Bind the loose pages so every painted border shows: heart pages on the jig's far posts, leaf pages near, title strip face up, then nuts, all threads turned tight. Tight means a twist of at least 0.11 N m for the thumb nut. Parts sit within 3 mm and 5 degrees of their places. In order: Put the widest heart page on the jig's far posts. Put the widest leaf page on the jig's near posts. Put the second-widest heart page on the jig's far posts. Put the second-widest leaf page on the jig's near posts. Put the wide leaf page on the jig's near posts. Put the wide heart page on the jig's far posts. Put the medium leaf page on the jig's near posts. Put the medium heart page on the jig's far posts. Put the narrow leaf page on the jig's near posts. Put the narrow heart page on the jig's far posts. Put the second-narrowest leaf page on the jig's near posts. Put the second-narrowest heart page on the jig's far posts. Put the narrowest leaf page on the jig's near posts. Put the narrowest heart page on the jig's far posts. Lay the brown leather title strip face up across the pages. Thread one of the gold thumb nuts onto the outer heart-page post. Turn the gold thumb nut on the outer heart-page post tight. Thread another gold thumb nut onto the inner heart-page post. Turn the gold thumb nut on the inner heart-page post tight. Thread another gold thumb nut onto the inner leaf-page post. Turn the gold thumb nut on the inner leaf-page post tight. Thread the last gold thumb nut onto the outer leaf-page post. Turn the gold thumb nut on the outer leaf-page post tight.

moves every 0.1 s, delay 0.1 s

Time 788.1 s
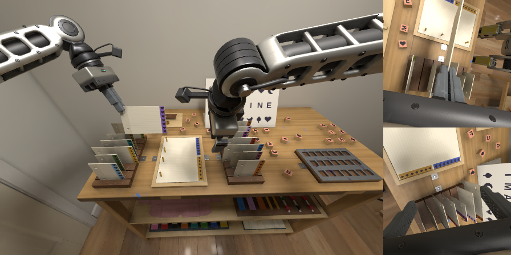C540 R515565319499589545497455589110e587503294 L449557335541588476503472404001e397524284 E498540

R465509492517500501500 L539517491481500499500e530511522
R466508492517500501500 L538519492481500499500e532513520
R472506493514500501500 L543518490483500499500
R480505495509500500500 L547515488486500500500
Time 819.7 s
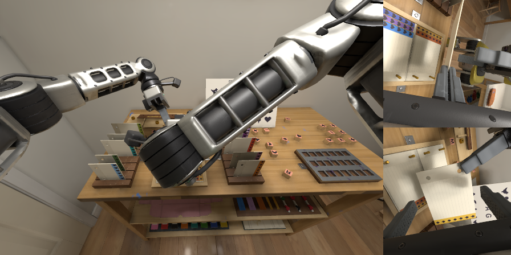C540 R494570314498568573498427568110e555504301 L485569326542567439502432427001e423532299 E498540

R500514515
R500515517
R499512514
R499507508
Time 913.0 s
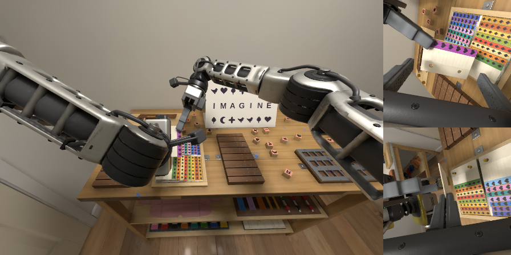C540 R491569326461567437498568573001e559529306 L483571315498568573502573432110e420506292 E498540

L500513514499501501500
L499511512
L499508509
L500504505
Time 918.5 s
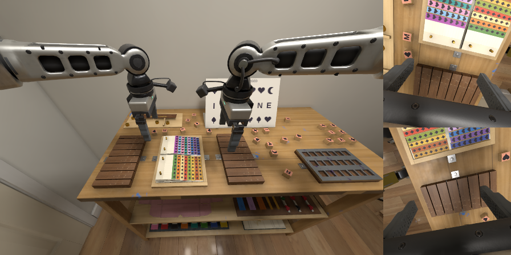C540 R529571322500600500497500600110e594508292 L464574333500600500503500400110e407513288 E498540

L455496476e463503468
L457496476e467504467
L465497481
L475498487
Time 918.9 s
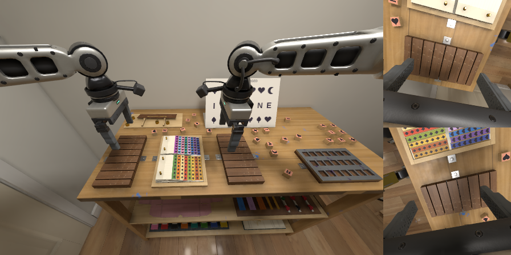C540 R529571322500600500497500600110e594508292 L444572323500600500503500400110e391514274 E498540

L487499493
hold
hold
hold
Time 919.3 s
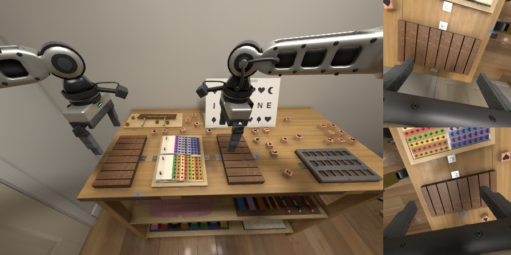C540 R529571322500600500497500600110e594508292 L437571319500600500503500400110e386515268 E498540

hold
B500500494
B500500483
B500500471
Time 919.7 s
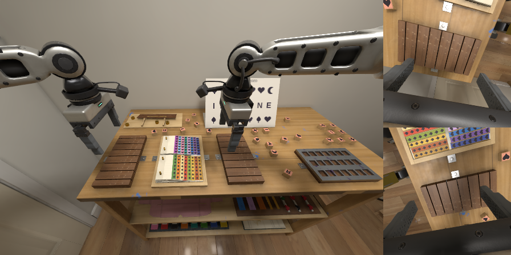C540 R529571322500600500497500600110e594508292 L438571319500600500503500400110e386515269 E498540

L501499501500501500500 B500500459
R501500500 B500500449
L501500500 B500500441
B500500434
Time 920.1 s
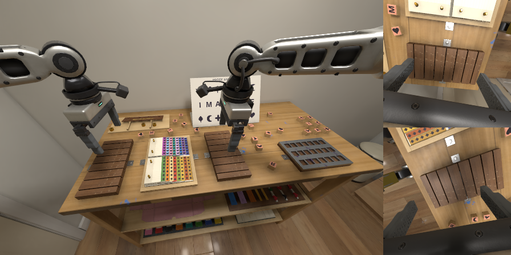C540 R529571322500600500497500600110e594508292 L438571319500600500502500400110e386515269 E498540

L501500500 B500500429
B500500425
B500500424
R501500499 B500500425
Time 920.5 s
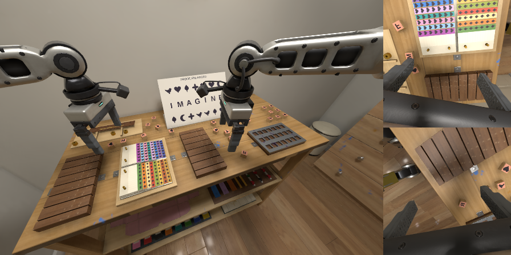C540 R529571322500600500497500600110e594508292 L438571319500600500502500400110e386515269 E498540

B500500428
R500500500 B500500432
B500500439
B500500447
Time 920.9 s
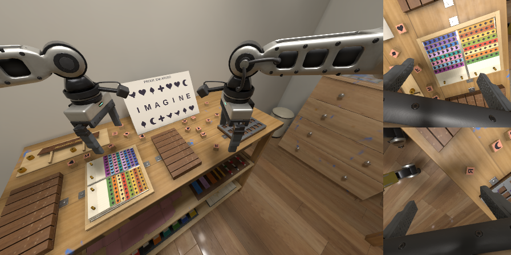C540 R529571321500600500497500600110e596508289 L438571319500600500502500400110e388515272 E498540

R499500500 B500500457
L499500500 B500500468
B500500480
R499500500 B500500491
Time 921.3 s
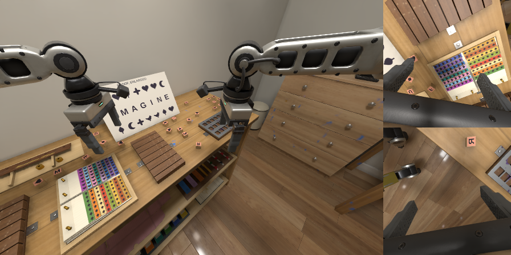C540 R529571322500600500497500600110e594508292 L438571319500600500502500400110e386515269 E498540

L499500499
R499500500
hold
hold
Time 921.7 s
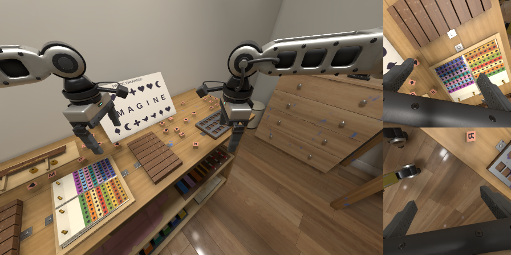C540 R529571322500600500497500600110e594508292 L438571319500600500502500400110e386515269 E498540

E501500
E514499
E540498
E574497
E605496
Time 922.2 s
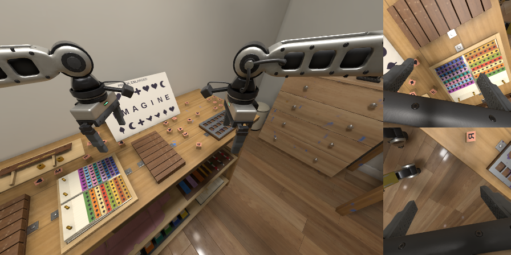C540 R534571320500600500503500600110e597508287 L443571323500600500497500400110e389515275 E501540

E628495
E638494
E634494
E617495
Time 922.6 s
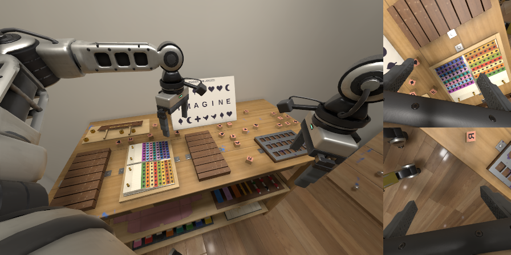C539 R575572292500600500551500586110e614508233 L496571339500600500449500414110e426516324 E530539

E588497
E553498
hold
hold
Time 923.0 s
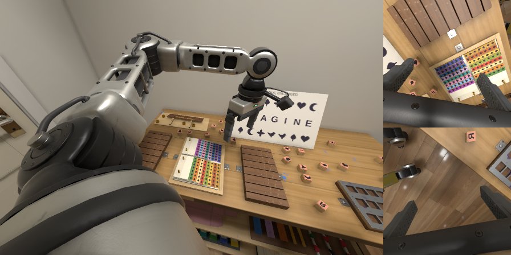C538 R595572256500600500583500556110e606509185 L544572331500600500417500444110e474516346 E555538

hold
hold
hold
hold
R491503509503498504500 L492503512500497500460
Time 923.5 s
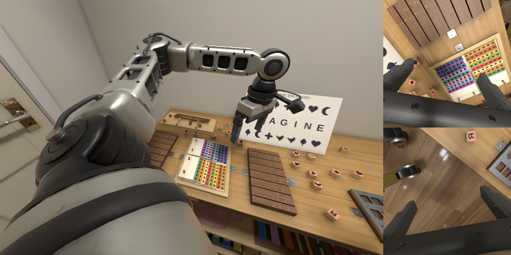C538 R596572253500600500584500554110e605509181 L547572329500600500416500446110e477516347 E557538

R481506518507496507500 L484505526500494500460
R474508526509494510500 L477508537500491500472
R469509530511493512500 L473509543500489500500
R467510532512493514500 L472509545500488500500
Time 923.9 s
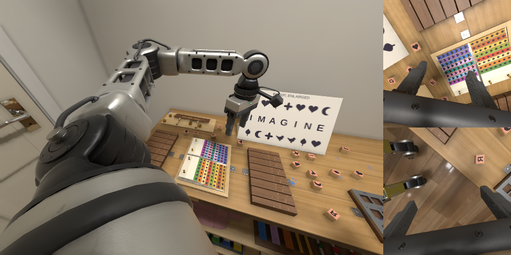C538 R587575261487599510580504560110e606512184 L540574342500600500422500438068e470519348 E557538

R467509532512493514500 L471509546500488500500e472507497
R468508532512493513500 L471509546500489500500e478508497
R468508532512493513500 L472509546501489500500e481509497
R467509532512493514500 L472510545501488501500e485507497
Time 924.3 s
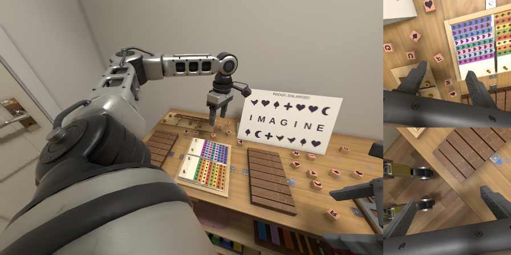C538 R573579275466591524572508569110e607521191 L527578362500600499434500425068e457524347 E557538

R467508531512493514500 L472509545501488500500
R468508530512493513500 L472509546500489500500
R468508531512493513500e495529520 L471509546500489500500
R468507531512493514500e492530523 L471509546501488500500
